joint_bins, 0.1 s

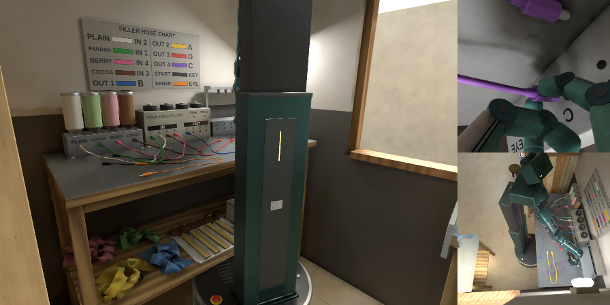R joints 19 30 47 -19 -82 -30, 557 -190 49, 48 -8 -87, 83 36 42, 22, tips 0 29 106, 12 7 150, -13 7 150. Torso joints 792. Base. Camera -889 457 298, 90 -35 -25, -36 -93 1

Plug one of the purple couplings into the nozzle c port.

131 140 108 136 131 124 12 128 128 128 128 128 128 128 128 128 128 128 128 128
